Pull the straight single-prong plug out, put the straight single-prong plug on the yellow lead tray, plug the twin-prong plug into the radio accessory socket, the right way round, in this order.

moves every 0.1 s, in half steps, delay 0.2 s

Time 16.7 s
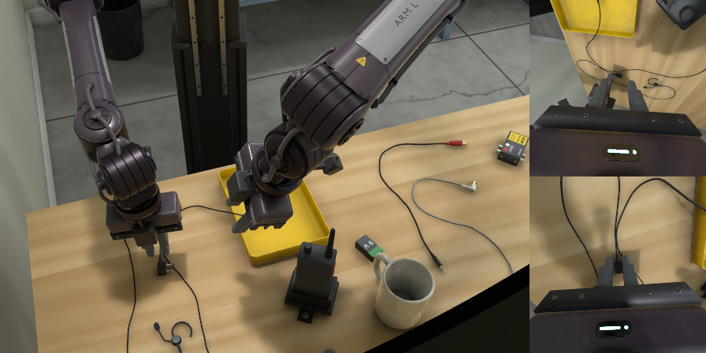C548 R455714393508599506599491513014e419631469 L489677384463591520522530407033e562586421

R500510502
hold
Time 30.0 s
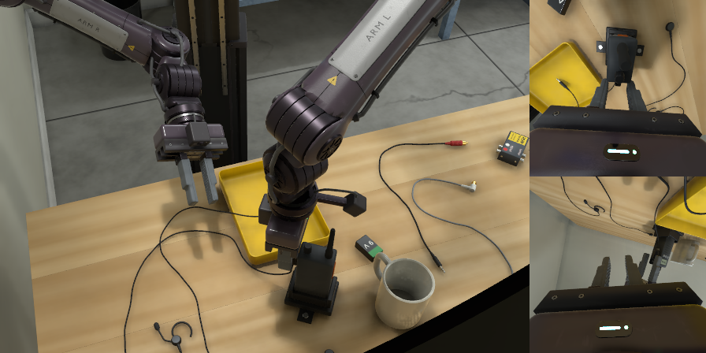C548 R475685398525538411586533538024e392628474 L509694379501600501472501404030e556582416

L467456510
L459448515
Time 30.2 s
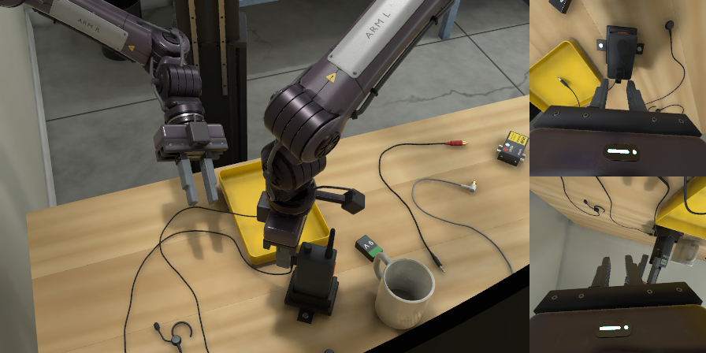C548 R475685398525538411586533538024e392628474 L507691379501600501472501404030e556581416

L454444513
L455450516
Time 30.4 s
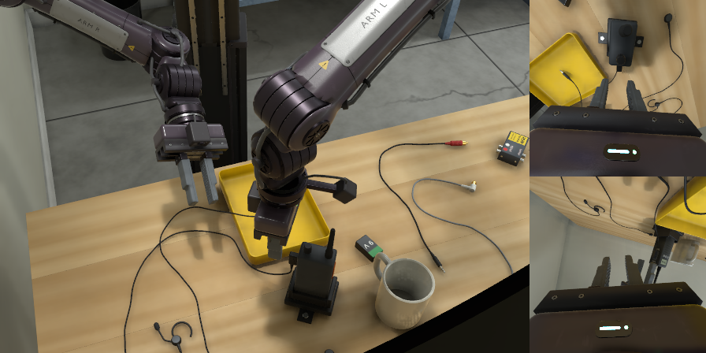C548 R475685398525538411586533538024e392628474 L503685380501600501472501404030e556579415

L464460512
L477474509
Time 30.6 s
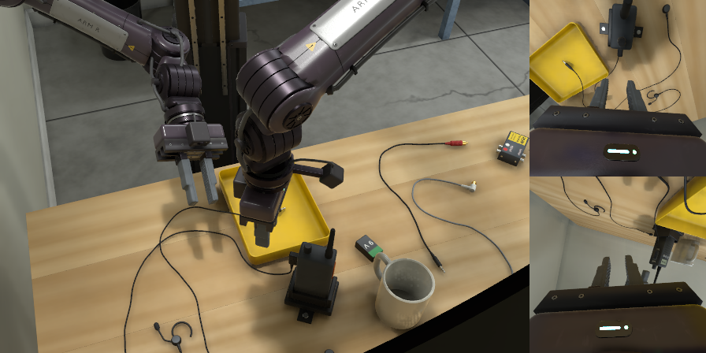C548 R475685398525538411586533538024e392628474 L498680382501600501472501404030e554577414

L490486506
hold
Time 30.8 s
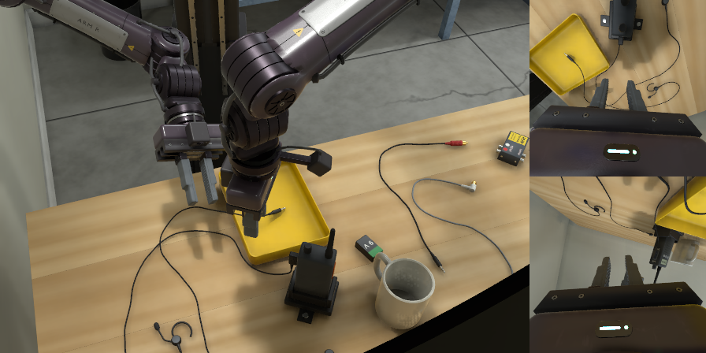C548 R475685398525538411586533538024e392628474 L495677383501600501472501404030e553576413

hold
L500500502
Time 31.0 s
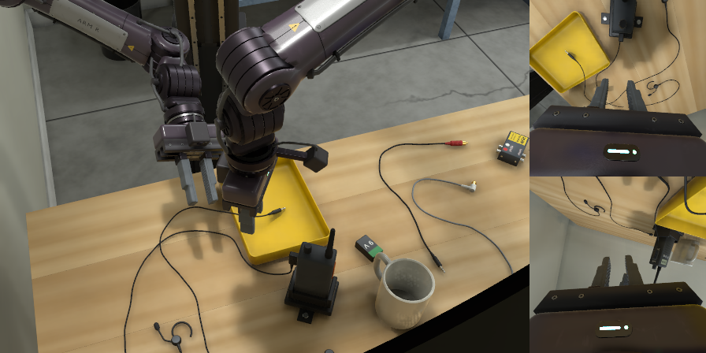C548 R475685398525538411586533538024e392628474 L495676383501600501472501404030e553576413

hold
hold
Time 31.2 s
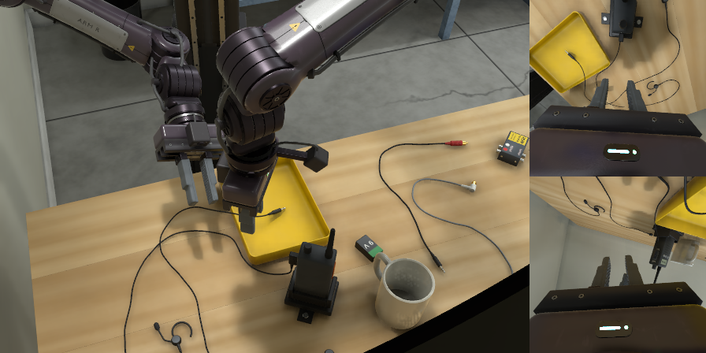C548 R475685398525538411586533538024e392628474 L495676383501600501472501404030e553576413

hold
hold
